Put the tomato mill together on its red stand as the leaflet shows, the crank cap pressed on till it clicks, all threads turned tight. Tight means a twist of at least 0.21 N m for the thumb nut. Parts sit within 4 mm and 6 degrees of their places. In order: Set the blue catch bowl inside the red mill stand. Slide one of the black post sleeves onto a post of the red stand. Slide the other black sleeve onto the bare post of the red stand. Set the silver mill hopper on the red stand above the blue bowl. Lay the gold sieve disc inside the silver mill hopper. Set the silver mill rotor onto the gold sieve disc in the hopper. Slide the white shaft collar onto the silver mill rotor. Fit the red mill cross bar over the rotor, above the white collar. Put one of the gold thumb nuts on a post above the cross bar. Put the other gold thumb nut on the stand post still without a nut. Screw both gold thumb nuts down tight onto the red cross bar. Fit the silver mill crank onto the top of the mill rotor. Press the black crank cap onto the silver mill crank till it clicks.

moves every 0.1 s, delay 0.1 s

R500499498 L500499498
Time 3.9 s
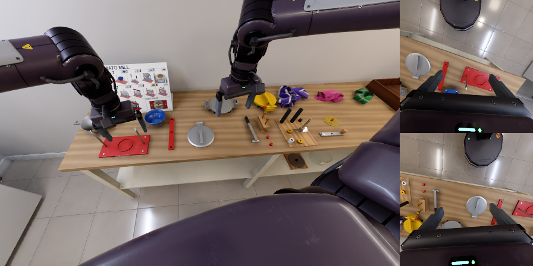C553 R530593342500600500405500467110e589505298 L435606325500600500405500467110e396519264 E480553

R500496498 L500497498
R500490499e497491502 L500490499e501492502
R499484499e497483503 L499484499e501484502
R499484498e497482503 L499484498e501484502
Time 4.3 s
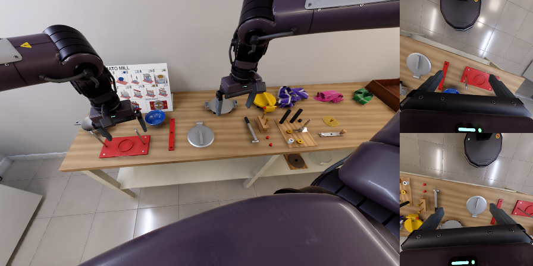C553 R530593342500600500405500467110e589505298 L435605325500600500405500467110e396519264 E480553

R500490498e497489503 L500490498e501491502
hold
R500499499
hold
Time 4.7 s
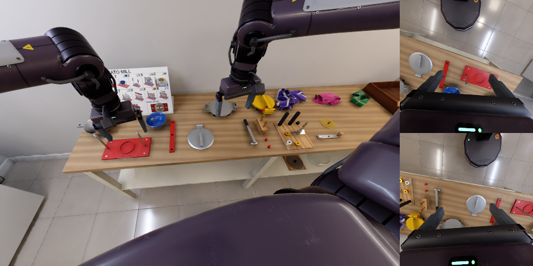C553 R530593342500600500405500467110e589505298 L435606326500600500405500467110e396520264 E480553

hold
hold
L497504497500503501460
L494509498499507503460e507497505
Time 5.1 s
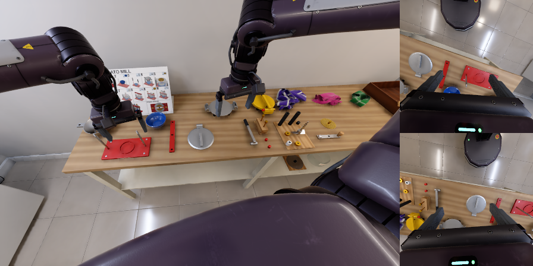C553 R530593342500600500405500467110e589505298 L434607325499600500405499469110e396520264 E480553

L492515499499510505460e510497507
L491517500499513506500
L490518499499515506500
L490517500500515506460
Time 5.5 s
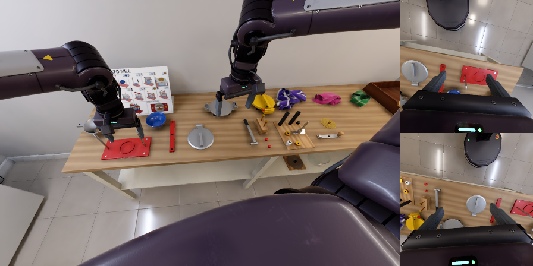C553 R530593342500600500405500467110e589505298 L430614326491600499401491488082e399519267 E480553

L489517499500516507460
L489517499500516507464
L490517500501516507500
L490518501501515507500
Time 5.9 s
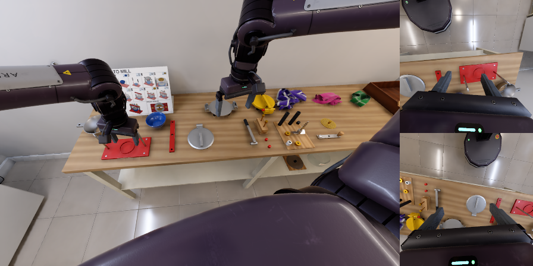C553 R530593342500600500405500467110e589505298 L426622326481598503403480512070e402521269 E480553

L490518501501515507500e506503507
L490519500502516507500
L490519500503514506500e499510504
L491519500502512505500e494518504
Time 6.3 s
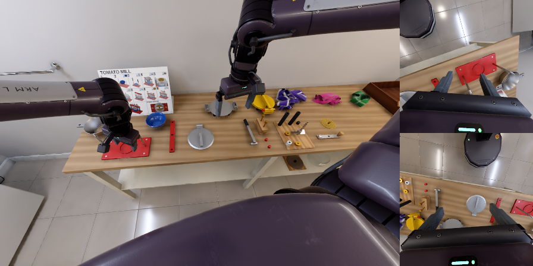C553 R530593342500600500405500467110e589505298 L422631327472595510410470533050e402523271 E480553

L493516500502509504500e494517503
L495510500502506502500e496512502
L498504499501503501500e498506501
hold
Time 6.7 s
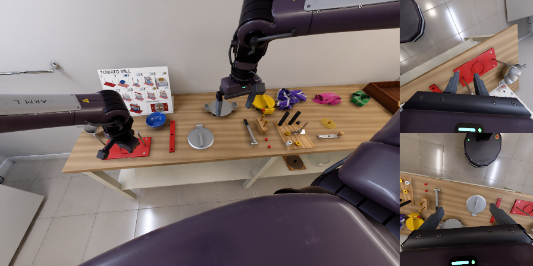C553 R530593342500600500405500467110e589505298 L420636328470594515415466541034e400528272 E480553

hold
hold
hold
L499499498
L498499498
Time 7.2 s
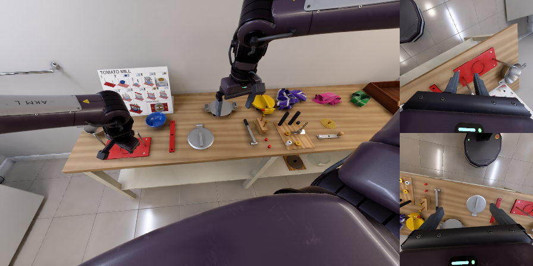C553 R530593342500600500405500467110e589505298 L420636328469594515415466541034e400528272 E480553

hold
hold
hold
B502499498
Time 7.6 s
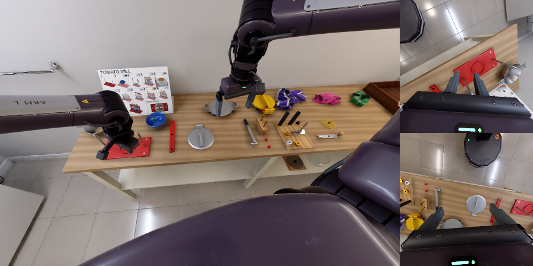C553 R530593342500600500405500467110e589505298 L419635328469594515415466541034e400528272 E480553

B509495491
B518489481
B527483472
B534479465
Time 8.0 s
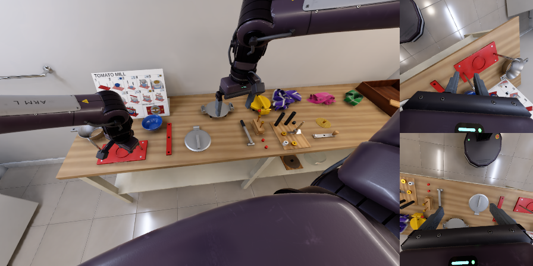C553 R530592344500600500406500467110e589505301 L420635329470594516415466541034e401528274 E480553

L504500503 B539476461
B540475459
B538476460
B534478463
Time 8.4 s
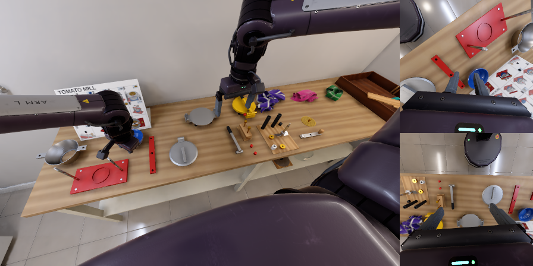C554 R530593342500600499405500467110e589505296 L420636327469594515415466541034e400528270 E480553

B529482469
B522487477
B513492486
hold
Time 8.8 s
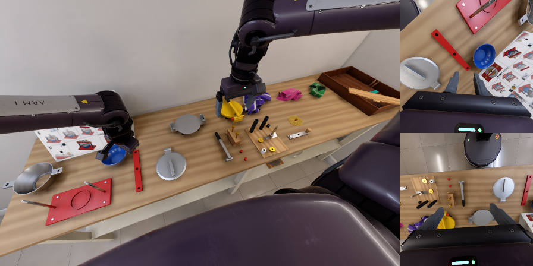C554 R530593341500600500405499467110e588505296 L419635327469594515415466541034e399527270 E480553

hold
hold
hold
hold
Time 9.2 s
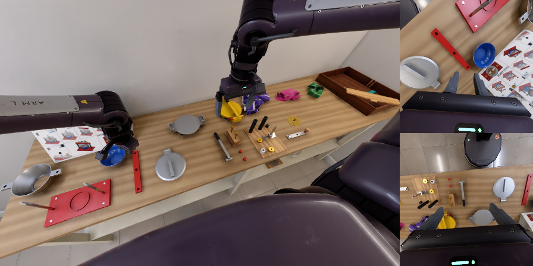C553 R530592342500600500406500467110e589505299 L420635328470594516415466541034e400528273 E480553

hold
hold
hold
hold
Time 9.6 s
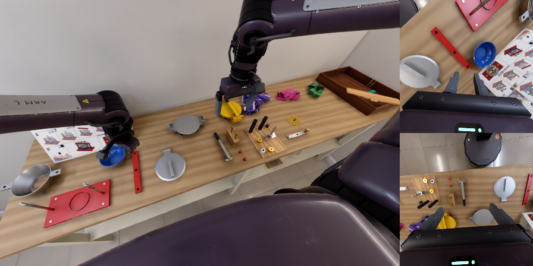C554 R530593342500600500405500467110e589505297 L419636327469594515415466541034e400528271 E480553

L494507498e496511501
L489517500e491522501
L483526502e487531499
L478533503e486536497
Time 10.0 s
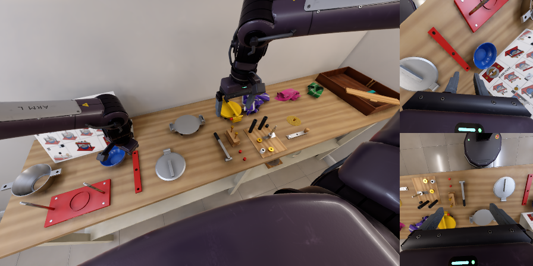C553 R530593342500600500405500467110e589505298 L415642329469594515415466541034e396536272 E480553

L476537503e489536497
L475538502
L476534502
Re497500502 L479528502e496525497
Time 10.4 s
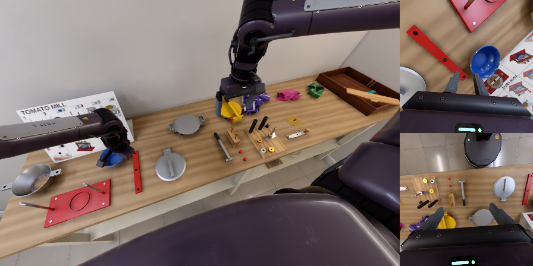C553 R530593342500600500405500467110e589505298 L405659330469594515415466541034e393549270 E480553

L484520501e496521496
L489514500
R500500499 L495506500
hold
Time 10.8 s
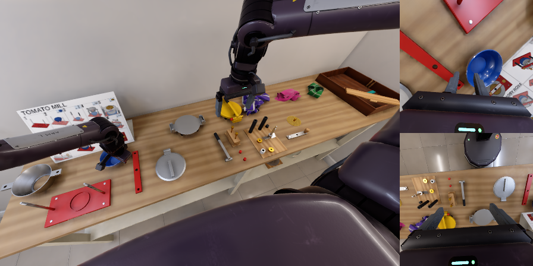C553 R530593342500600500405500467110e589506298 L400666331469594515415466541034e392555269 E480553

hold
hold
hold
hold
L496505501
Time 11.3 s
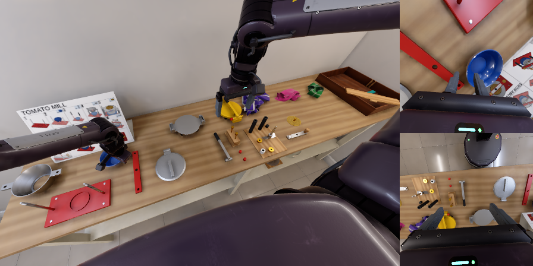C553 R530593342500600500405500467110e589506298 L400666331469594515415466541034e391555269 E480553

L493511504499501500500
L493516503
L494517503
L495515501
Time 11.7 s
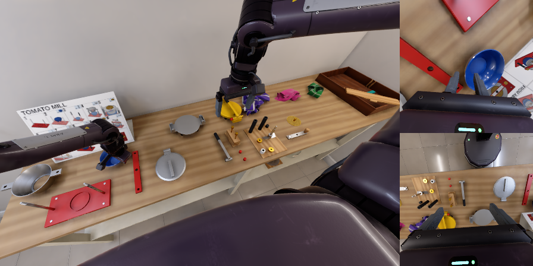C553 R530593342500600500405500467110e589506298 L397672333469594514416466542034e394559270 E480553

L496510500
L498505499
hold
hold
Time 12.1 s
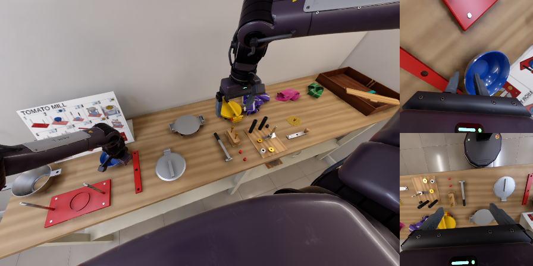C553 R530593342500600500405500467110e589506298 L396676333469594515416466542034e394561271 E480553

hold
L500499499501500500466
hold
hold
hold
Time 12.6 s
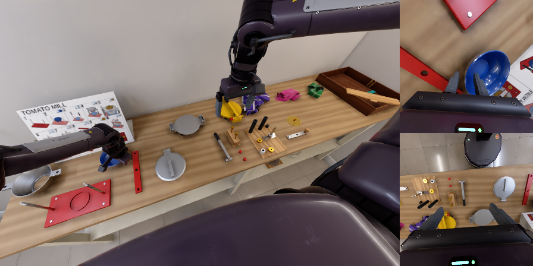C553 R530593342500600500405500467110e589506298 L396676333469594515416466542026e394561270 E480553

hold
hold
hold
hold
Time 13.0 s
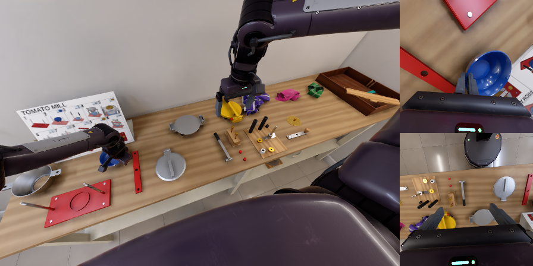C553 R530593342500600500405500467110e589506298 L396676333470594515416466542005e394561270 E480553

L499493498500500500500
L497483498500501500500
L490473498500505500500
L481466497500511501500
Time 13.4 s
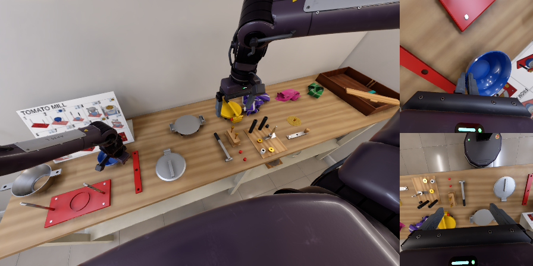C553 R530593342500600500405500467110e589506298 L394669333471594516417467545005e391557267 E480553

L474462493500515501500e475479474
L470461490500516500500e474483466
L470466485500517500500
L474475480500517501500
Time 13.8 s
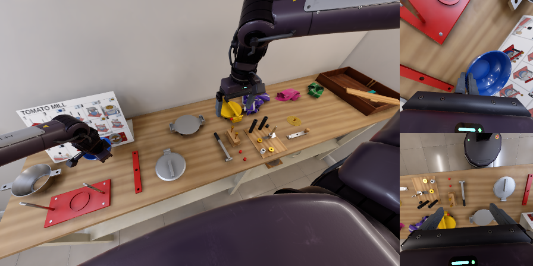C553 R530593342500600500405500467110e589505298 L382653329475594522430467564005e379548253 E480553

L477484474501517501500e480498458
L479490470501518501500e482502454
L481496465500518500500e485507453
L484499463500518500500e490508451
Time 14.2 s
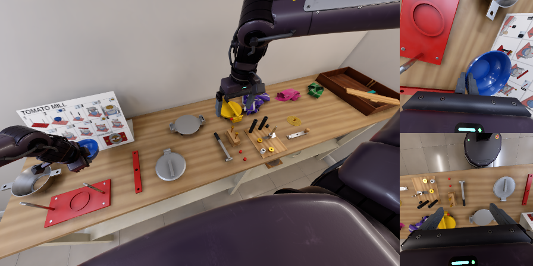C553 R530593342500600500406500467110e589506298 L372649317482594529450466580005e371548232 E480553

L484503458500517501500
L487505456501516501500
L490506453501515500500
L492508451500513500500
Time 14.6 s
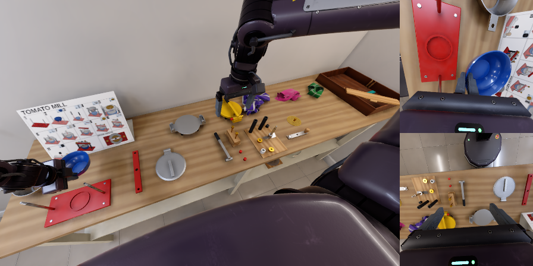C553 R530593343500600500405500467110e589505298 L366652298490594533471466589005e370551208 E480553

L494510450500513501500
L495511450500513501500
L496514455500511500500
L497519466501508500500
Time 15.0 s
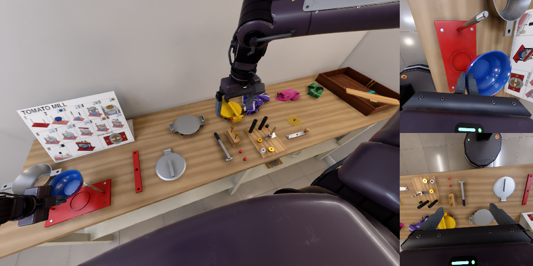C553 R530593343500600500405500467110e589505299 L362657277496594534489466593005e375554189 E480553

L499521479501505501500
L500519491
L501513498
L501504500500500500500
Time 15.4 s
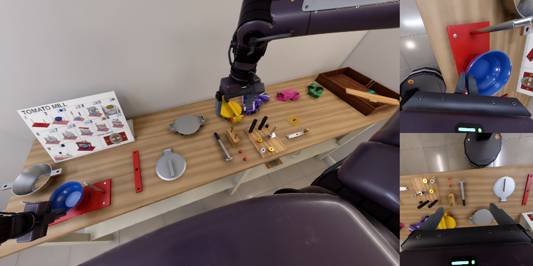C553 R530593343500600500405500467110e589505299 L362666272497594534493465594005e375554189 E480553

hold
hold
hold
hold
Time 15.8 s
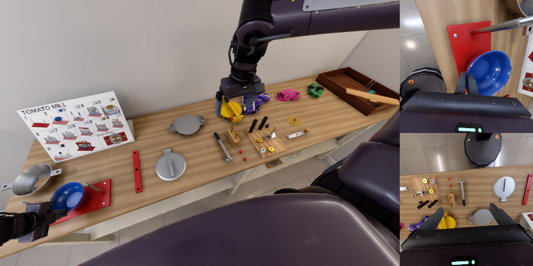C553 R530593343500600500405500467110e589505299 L362666272497594534493466594005e375554189 E480553

hold
L503498501
L503498501
hold
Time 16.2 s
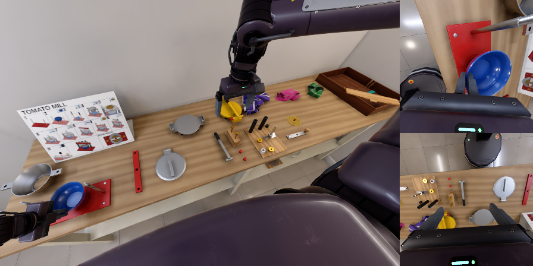C553 R530593343500600500405500467110e589505299 L362666272497594534493466594005e375554189 E480553

hold
hold
L501501499501501499500
L500503499501501498500
L499503499500500498500
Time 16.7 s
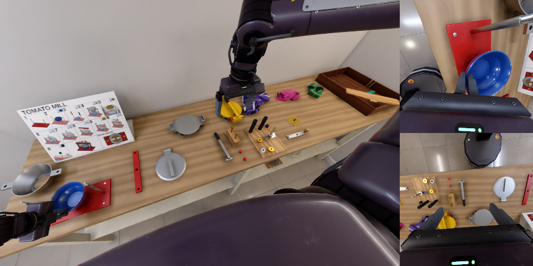C553 R530593343500600500405500467110e589505299 L362667272499594535493465594005e374554190 E480553

L500503500
L501504500
L502504499501500500500
L502504499
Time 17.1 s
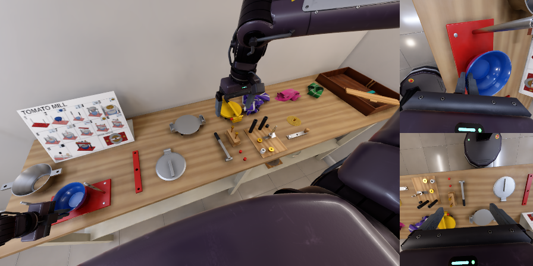C553 R530593343500600500405500467110e589505299 L362669272500594534493466594005e374554192 E480553

L501504499
L501504499
L501504499
L501504500
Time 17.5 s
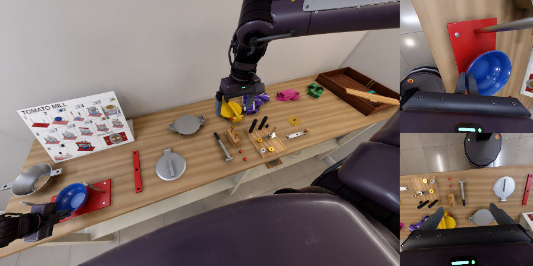C553 R530593343500600500405500467110e589505299 L362672272500594534493466594005e373554194 E480553

L502503500
L502502499
hold
L501499500500500500500
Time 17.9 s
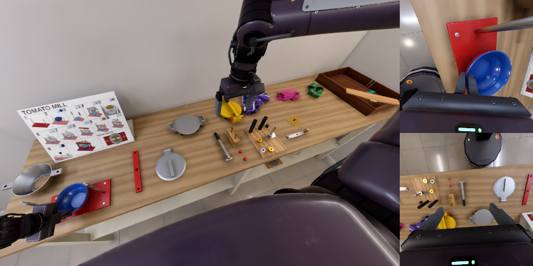C553 R530593343500600500405500467110e589506299 L361673272499594535493465593005e372555195 E480553

L501499499
hold
hold
hold
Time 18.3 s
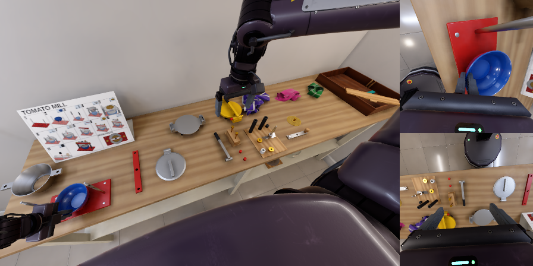C553 R530593343500600500406500467110e589505299 L361673272499594535493465593005e373554194 E480553

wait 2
R502499500 L502499499500500499500
R505498502
R509497504501501501500
R513496507502502501500
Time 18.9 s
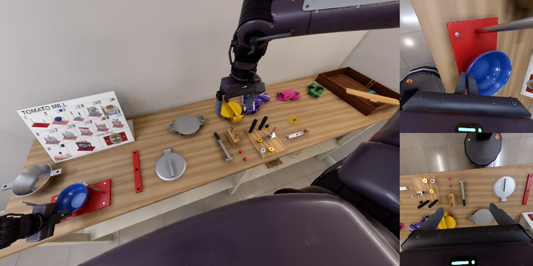C553 R531593344500600500405500467110e590506298 L362673272500594535492465593005e373554194 E480553

R517495510502502501500e506499494
R521494512502502502500e508498491
R526493513503502502500e511500489 L501499500
R530493514504502502500e513502489
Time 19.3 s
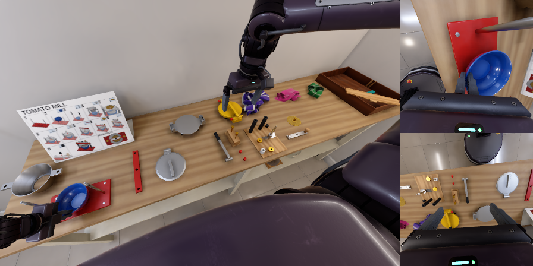C553 R539591349497600503404498471110e595506294 L362673272500594535492465593005e373555194 E480553

R534493515504503502500e515504488
R538494515503503503500e516505486
R541495514503502504500e517507485
R544497512504502504500e518510484
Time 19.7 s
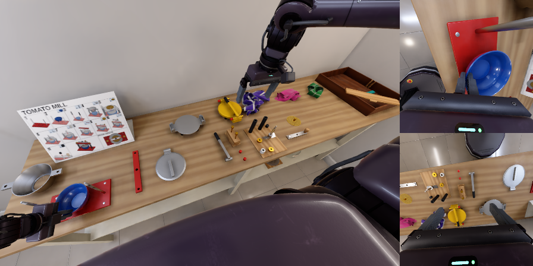C553 R554588355493599508404496474110e603509287 L361673272500594535492465593005e373554195 E480553

R545500510504502504500e519512484 L501499500500500500500
R545504507503502504500e519515485
R545509505502501504500e518517486
R544514502502500505500e518521487
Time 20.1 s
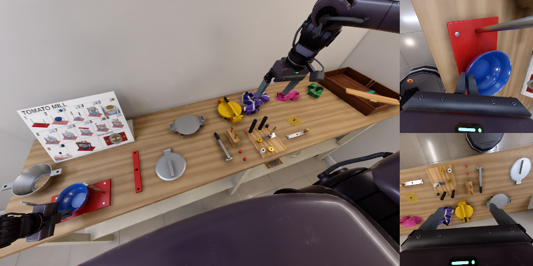C553 R573589360487598514403490476110e611516280 L361673272500594535492466594005e372555195 E480553

R540519500502499505500
R535525498502497505500
R530530496501495506500e514529493
R524534495501494506500e512533497
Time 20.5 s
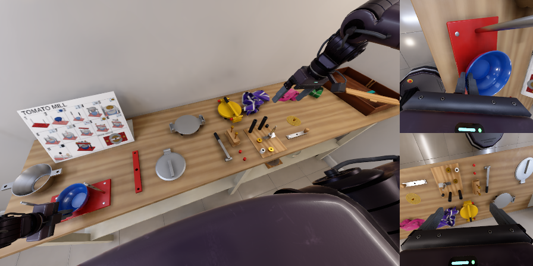C553 R590599360478596516406483472110e618527275 L361673272500594534492466594005e372555195 E480553

R517538495501492505500e509532500
R509540494501490504500e506532504
R502541495500489504500e503533509
R495541496500487504500e500532513
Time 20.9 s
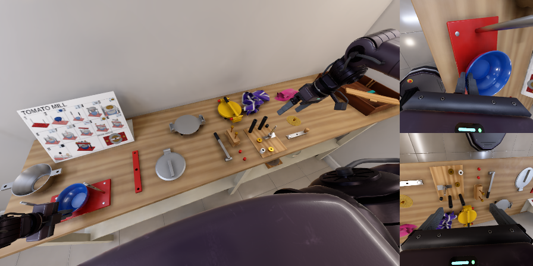C553 R596615358468594513412475460110e621541276 L361673272500594534492466594005e372555195 E480553

R490540497501485503500e498529515
R486537499502483502500e495526517 L500499499
R483535501502482501500e493525520
R482532501502482500500e490521522 Le500500502
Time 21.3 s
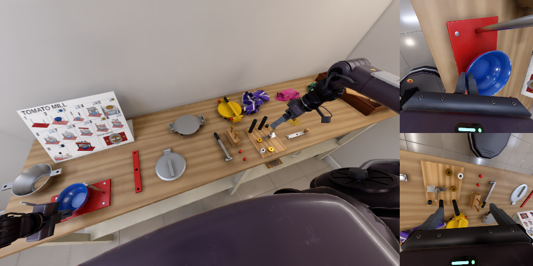C553 R591633358461592506425472439110e619553283 L361673272500594534492466594005e372554195 E480553

R482526504503481499500e489515524
R483521506504480498500e487512524
R485518507503479496500e483508524
R487514508503480495500e483504527
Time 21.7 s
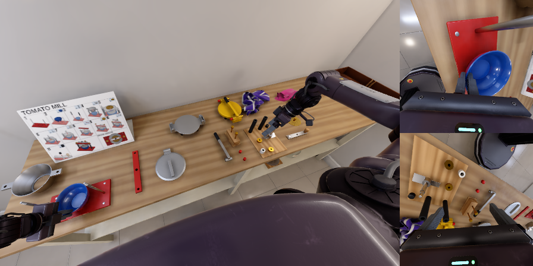C553 R583645360462593498447476419110e614558293 L361673272500594534492466594005e372555195 E480553

R488509511504481495500e483500526
R488505513504482494500e481498526
R489501516504483493500e479495525
R491498518503485493500e476492525
